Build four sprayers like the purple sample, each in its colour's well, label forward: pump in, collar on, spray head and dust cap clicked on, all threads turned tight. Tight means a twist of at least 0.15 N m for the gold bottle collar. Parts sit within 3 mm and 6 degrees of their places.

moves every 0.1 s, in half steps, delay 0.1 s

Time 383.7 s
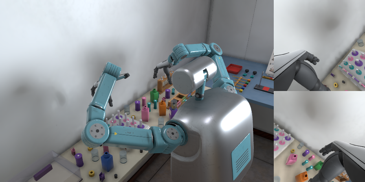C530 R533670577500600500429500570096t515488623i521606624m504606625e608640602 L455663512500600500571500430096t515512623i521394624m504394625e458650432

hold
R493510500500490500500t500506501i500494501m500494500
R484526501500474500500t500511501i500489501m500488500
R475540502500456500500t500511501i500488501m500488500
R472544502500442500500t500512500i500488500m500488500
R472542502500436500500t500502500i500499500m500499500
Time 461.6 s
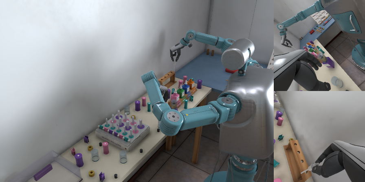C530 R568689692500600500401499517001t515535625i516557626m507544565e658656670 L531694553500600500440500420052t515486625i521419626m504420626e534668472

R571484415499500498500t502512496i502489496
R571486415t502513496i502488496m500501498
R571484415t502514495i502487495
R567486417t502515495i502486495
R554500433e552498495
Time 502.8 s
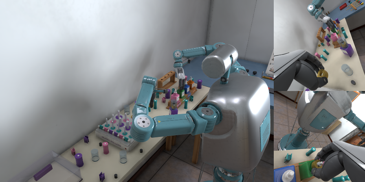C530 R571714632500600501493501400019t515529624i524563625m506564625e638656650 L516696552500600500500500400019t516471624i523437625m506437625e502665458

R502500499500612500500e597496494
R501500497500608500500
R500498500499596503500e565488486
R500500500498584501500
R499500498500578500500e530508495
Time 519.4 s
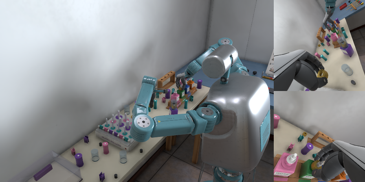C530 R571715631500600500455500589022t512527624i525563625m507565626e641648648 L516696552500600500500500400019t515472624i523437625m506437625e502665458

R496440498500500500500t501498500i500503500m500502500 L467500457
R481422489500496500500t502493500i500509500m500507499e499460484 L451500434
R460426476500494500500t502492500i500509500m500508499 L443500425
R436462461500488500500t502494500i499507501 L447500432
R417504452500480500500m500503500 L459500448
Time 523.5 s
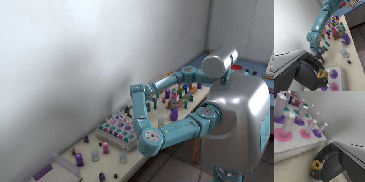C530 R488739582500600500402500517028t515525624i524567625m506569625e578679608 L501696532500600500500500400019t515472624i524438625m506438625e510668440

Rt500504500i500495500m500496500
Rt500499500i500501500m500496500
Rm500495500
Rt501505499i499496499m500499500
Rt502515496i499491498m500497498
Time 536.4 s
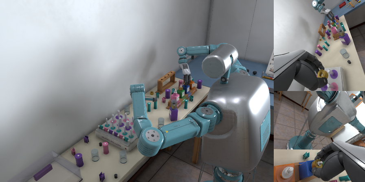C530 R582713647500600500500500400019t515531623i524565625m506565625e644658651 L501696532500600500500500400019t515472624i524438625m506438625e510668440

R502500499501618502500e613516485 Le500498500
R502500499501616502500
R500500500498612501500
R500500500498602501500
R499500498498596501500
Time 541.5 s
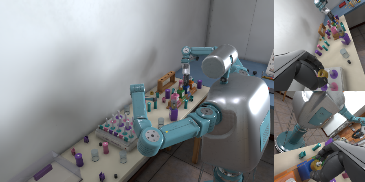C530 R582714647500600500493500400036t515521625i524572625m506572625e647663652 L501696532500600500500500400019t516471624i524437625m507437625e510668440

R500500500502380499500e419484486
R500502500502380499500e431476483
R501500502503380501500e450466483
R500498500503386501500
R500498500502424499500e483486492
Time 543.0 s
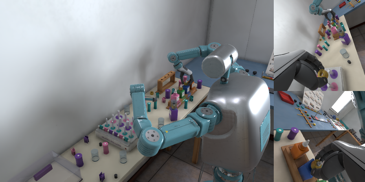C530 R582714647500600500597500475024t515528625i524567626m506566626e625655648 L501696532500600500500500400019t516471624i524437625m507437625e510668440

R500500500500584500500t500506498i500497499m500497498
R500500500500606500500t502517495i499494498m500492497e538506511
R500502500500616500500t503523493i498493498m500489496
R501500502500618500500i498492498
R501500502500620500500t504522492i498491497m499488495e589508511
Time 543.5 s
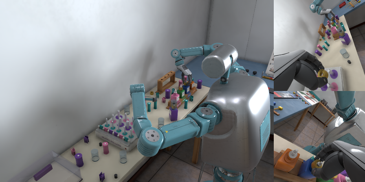C530 R582714647500600500551500414020t514530624i524564625m507565625e633657650 L501696532500600500500500400019t516471624i524437625m507437625e510668440

R500500500500620500500t504525491i498489496m499487494
R502500499500620500500t504527490i498487496m499486494e610508496 Le500498500
R502500499500618500500
R502500499501616502500
R502500499501614502500
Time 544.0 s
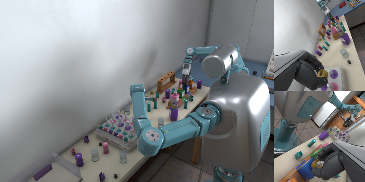C530 R582714647501600500447501415019t515531624i524564625m506564625e659660650 L501696532500600500500500400019t516471624i524437625m507437625e510668440

R500500500499608503500
R499500498498598501500
R499500498498594501500
R497500499498592501500
R498500501500592500500
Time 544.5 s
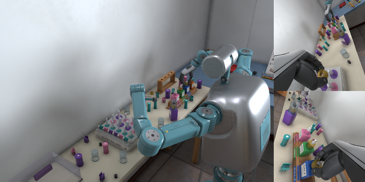C530 R583714647501600500400501494019t515531624i524564625m506564625e678666645 L501696532500600500500500400019t516471624i524437625m507437625e510668440

R500500500500596500500
R498500501500598500500
R498500501500602500500
R498500501500612500500
R498500501501618502500
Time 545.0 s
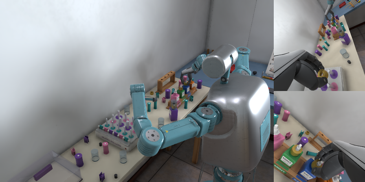C530 R583714646501600499431501573019t515531624i524564625m506564625e671662648 L501696532500600500500500400019t516471624i524437625m507437625e510668440

R498500501500620500500e372458510
R498500501499622498500
R500500500501622497500e384460488
R500500500501620497500e395450476
R500500500501620497500e416458474
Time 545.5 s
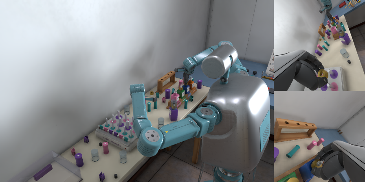C530 R582715647499600499532501595019t515531624i524564625m506564625e640652649 L501696532500600500500500400019t516471624i524437625m507437625e510668440

R500500500500606500500e435466474
R500500500500564500500
R500498500
hold
hold
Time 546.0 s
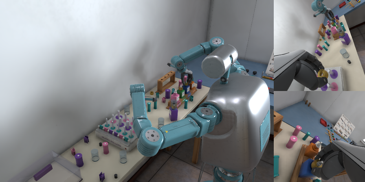C530 R582714647500600500587500550019t515531624i524564625m506564625e627645645 L501696532500600500500500400019t516471624i524437625m507437625e510668440

R500500500500498500500t502518495i498492498m500491497
R500500500500496500500t500504499i500498499m500498499
R500500500500492500500t500499500i500501500m500501500
R498500501500484500500t500499500i500501500m500501500 Lt502479493m499510496
R500500500500464500500t500499500i500502500m500502500
R500500500500442500500t500498500i500502500m500502500e524488501
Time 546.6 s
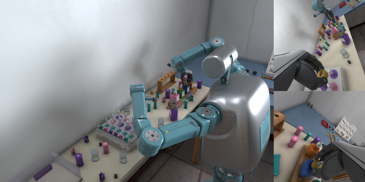C530 R582715647500600500583500556023t515528625i524566625m506566626e628645645 L501696532500600500500500400019t516471624i524437625m507437625e510668440

R500500500500414500500t500493500i500507500m500507500
R500500500500392500500t500492499i500506500m500507499
R502500499500384500500t500495500i500504500m500504500
R502500499498382501500e616548519
R500500500498380501500m500499500e631570514
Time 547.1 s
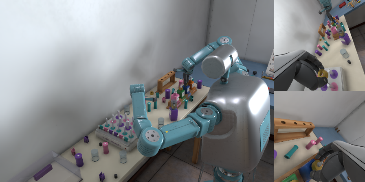C530 R582715647500600500517500599037t515521624i524572625m506573625e642645647 L501696532500600500500500400019t516471624i524437625m506437625e510668440

R501500502500382500500
R501500502501388502500
R501498502501394502500
R501500502500400500500
R499500503500404500500
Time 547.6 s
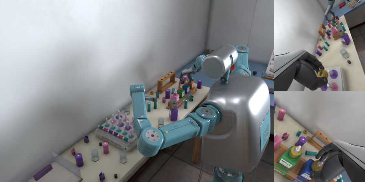C530 R582715646501600500423500564037t515521625i524572625m506573625e673662647 L501696532500600500500500400019t516471624i524437625m506437625e510668440

R499500503498408501500
R501500502498408501500
R501500502500408500500
R500500500500404500500
R500500500500398500500
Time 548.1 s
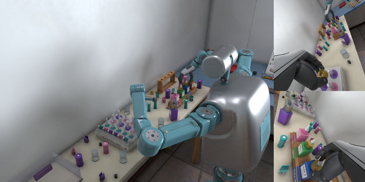C530 R583715647500600500401500485037t515521625i524572625m506573625e677666646 L501696532500600500500500400019t516471624i524437625m506437625e510668440

R500500500500390500500
R497500499500384500500
R497500499500382500500
R499500498500380500500
R499500498500380500500e394490503
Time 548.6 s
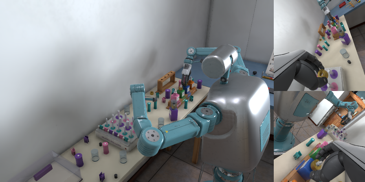C530 R582715647500600500459500409037t515521625i524572625m506573625e656663651 L501696532500600500500500400019t516471624i524437625m506437625e510668440

R499500498500380500500e396482495
R500500500502380499500
R500500500502380499500e423488486
R501502502502380499500e438476483
R501500502503380501500e456468484
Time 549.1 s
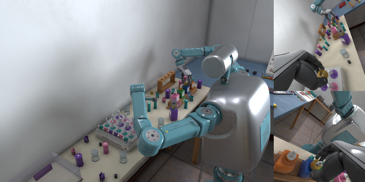C530 R582715647500600499562500422037t515521625i524572625m506573625e631660650 L501696532500600500500500400019t516471624i524437625m506437625e510668440

R500498500502398499500
R500498500500444500500
R500500500500482500500
hold
hold
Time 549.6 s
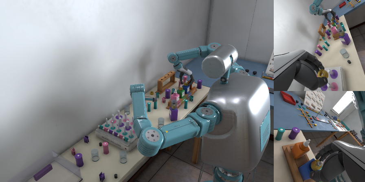C530 R582714647500600500598500480037t515521625i524572625m506573625e625656648 L501696532500600500500500400019t516471624i524437625m506437625e510668440

R500500500t500506500i500495500m500496500
hold
R500500500500504500500t500506500i500495500m500495500
R500500500500508500500t500505500i500494500m500495500
R500500500500518500500t500505500i500495500m500495500
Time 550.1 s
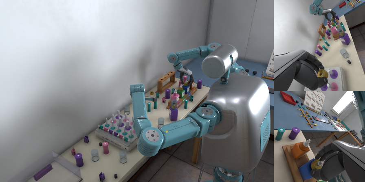C530 R582714647500600500598500479027t515526625i524568625m506569625e625656648 L501696532500600500500500400019t516471624i524437625m506437625e510668440

R500500500500540500500t500502500i499497500m500495500e506500501
R500500500500566500500t501505498i499498499m500499499
R501500502500590500500t502515496i498493498m500495498
R501502502500606500500t503525491i498489496m500491495e544508512
R500502500500612500500t503527490i498486496m499488495
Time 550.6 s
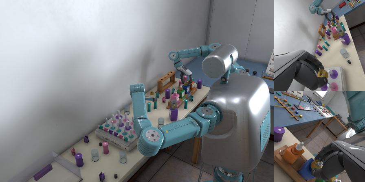C530 R582714647500600500578500437021t515529624i524565625m506565625e628657649 L501696532500600500500500400019t516471624i524437625m506437625e510668440

R500500500500612500500t504526490i498485495m499487495e574502511
R500500500500612500500
R502500499500612500500
R502500499500610500500m500488495e606510497
R501500502500610500500
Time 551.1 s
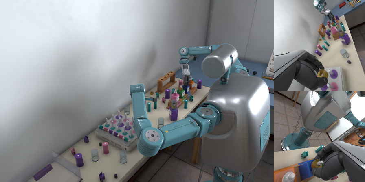C530 R582715647500600501486501401019t514531624i524564625m506565625e648659651 L501696532500600500500500400019t516471624i524437625m506437625e510668440

R500500500501612502500
R500500500499610503500
R500500500498602501500
R500500500498596501500
R499500498500592500500
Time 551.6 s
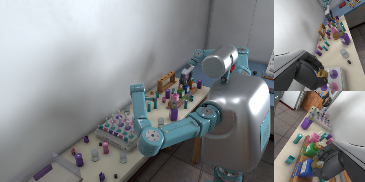C530 R583715647501600501410501457019t514531624i524564625m506565625e673664647 L501696532500600500500500400019t516471624i524437625m506437625e510668440

R499500498500590500500
R500500500500592500500
R498500501500594500500
R498500501501596502500
R498500501501602502500
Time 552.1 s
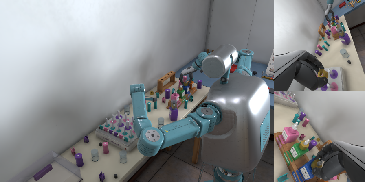C530 R583715646501600500407501538019t514531624i524564625m506565625e677666645 L501696532500600500500500400019t516471624i524437625m506437625e510668440

R498500501500608500500
R498500501500612500500
R498500501500610500500
R500500500500590500500e401468503
R500500500502568499500
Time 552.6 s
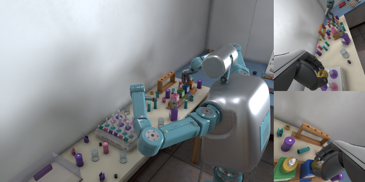C530 R582715647500600500478500598019t514531624i524564625m506565625e655657650 L501696532500600500500500400019t516471624i524437625m506437625e510668440

R500500500502550499500
R500500500500538500500t507525491
R500500500500534500500
R500500500500532500500t509526491m499487495e471486495 Le500498500
R500500500499524498500
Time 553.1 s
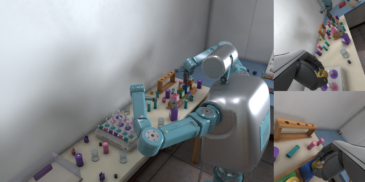C530 R582715647500600500524500597018t511531624i525563625m506565625e642654650 L501696532500600500500500400019t516471624i524437625m506437625e510668440

R500500500499516498500t511526490e488486496
R501500502500512500500
R500500500500498500500
hold
Rt513526490
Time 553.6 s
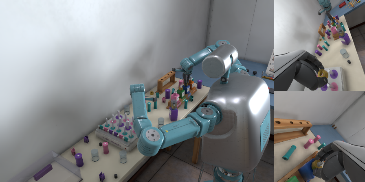C530 R582715646500600500535500594018t511531624i525563625m506565625e639652649 L501696532500600500500500400019t516471624i524437625m506437625e510667440

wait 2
Rt509519494i498491497m500491496
R500500500500502500500t503506499i499497499m500497499
Rt500499500i500501500m500501500
R500494500t500499500i500501500m500501500
R500468500t501499500i500502500m500502500e506478494
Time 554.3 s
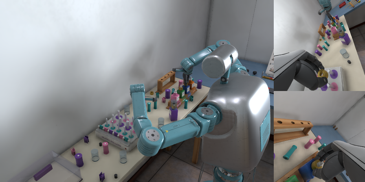C530 R582715646500600500534500594022t511529624i525564625m506566625e639652649 L501696532500600500500500400019t516471624i524437625m506437625e510668440

R494442502500500500500t501498500i500502500m500502500e504462488
R459446508500498500500t502493500i500507500m500506500e476464485
R423468515500496500500t503490500i499509500m500508500e441478484
R401494520500492500500t503493500m500506500e419494482
R395510522500490500500m500502500e417502480
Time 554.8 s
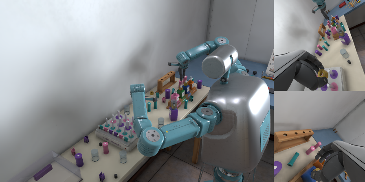C530 R572705649501600500532500595037t513521624i524572625m506574625e634645646 L501696532500600500500500400019t516471624i524437625m506437625e510668440

R392514521501488502500
R392514521501488502500t501500500
R390516522501488502500
R391518524501488502500
R395528522501490502500
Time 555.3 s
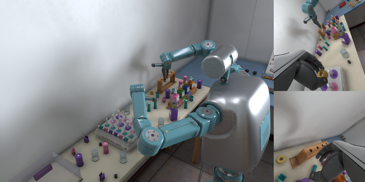C530 R543708654501600500522500597040t515519624i524575625m506574625e611648639 L501696532500600500500500400019t516471624i524437625m506437625e510668440

R402542519502492503500
R422566516
R444584513501496502500
R467586508
R486570504
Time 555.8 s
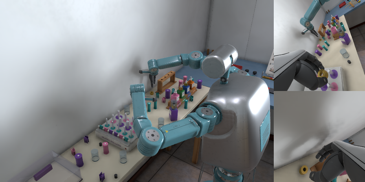C530 R522723658501600499517500599040t515519624i524575625m506574625e591662628 L501696532500600500500500400019t516471624i524437625m506437625e510668440

R497542502
hold
hold
hold
R502520499
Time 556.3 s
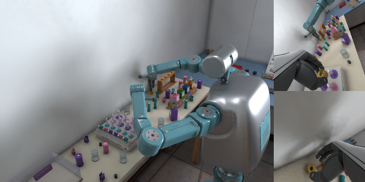C530 R521731659500600500517500599040t515519624i524575625m506574625e589668626 L501696532500600500500500400019t516471624i524437625m506437625e510668440

R503538498
R503544498
R500534500
R500520500e497506495
R500508500
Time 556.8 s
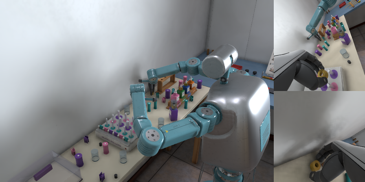C530 R522739658500600500517500599040t515519624i524575625m506574625e589673626 L501696532500600500500500400019t516471624i524437625m506437625e510668440

hold
hold
Rt500503500i500498500m500497500
Rt500505500i500495500m500495500
Rm500495500
Rt500504500i500495500m500495500
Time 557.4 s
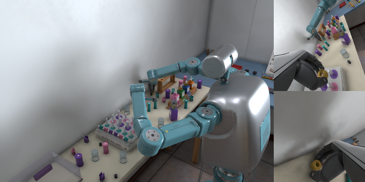C530 R522740658500600500517500599034t515523624i524572625m506571625e588673626 L501696532500600500500500400019t516471624i524437625m506437625e510668440

Rt500504500i500495500m500495500
Ri500495500m500495500
Rt500504500i500495500m500495500
Rt500504500i500495500m500495500
Rt500499500i500495500m500499500
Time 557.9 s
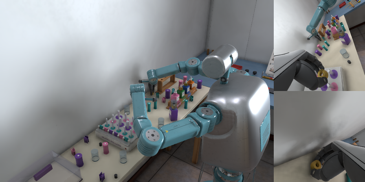C530 R522740658500600500517500599023t515527624i524565625m506564626e588673626 L501696532500600500500500400019t516471624i524437625m506437625e510668440

Rt500505499i499498499m500498499
Rt501515496i499495498m500494497
Rt502524493i498492497m500491496
R500494500t502524492i498490497m499490496 L502500503500498500500
R500468500t502523492i498489496m499489495 L513500520500490500500
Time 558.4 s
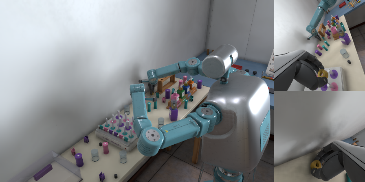C530 R522740658500600500517500599020t515529624i524563625m507563625e588673626 L501696532500600500501500400019t516471624i524437625m506437625e510668440

R503438501i498488496m499488495 L528502542500480500500
R507412500 L544502562500464500500
R518400498500498500500e528434520 L552504576500450500500
R537402497500484500500e557424539 L554502577500442500500
R559414495500466500500 L550502572502438499500
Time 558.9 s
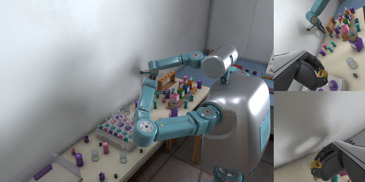C530 R524720658500600501515500599019t515529624i524563625m505563625e592662629 L510697546500600499530499405019t516471624i524437625m506437625e504665451

R578430494499450498500 L548502569503438501500
R588448492499442498500 L547504567501438502500
R593458491499438498500 L544502567500438500500e504456639
R594464490497436499500 L545502568502438499500
R596464489497438499500e646500528 L549502571502438499500e538454640
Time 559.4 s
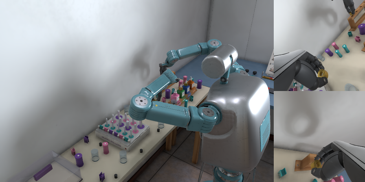C530 R546704656500600501467499594019t515529624i524563625m505563625e623649645 L523697564500600499576500435019t516471624i524437625m506437625e500656484

R596464489499442498500e640508515 L551504574500440500500e559438636
R585470491500456500500 L551504574500446500500
R566478495500470500500 L549504571501454502500e581448607
R535488498499484498500 L538504554500468500500e567456573
R512494499 L524500532503482501500
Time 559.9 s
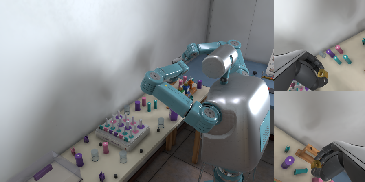C530 R567696654499600501432499574019t515529624i524563625m505563625e655652649 L535698583499600499598501478019t516471624i524437625m506437625e515643518

L510500515502494499500
hold
Rt501522493m500489496
hold
B500499500
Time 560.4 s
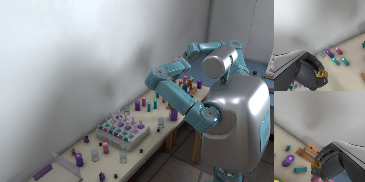C530 R568696654500600500432500573019t515529624i524563625m506563625e657652649 L538698586500600500599500483019t516471624i524437625m506437625e520641524

B500491500
B500477500
B500462500
B500451500
B500446500
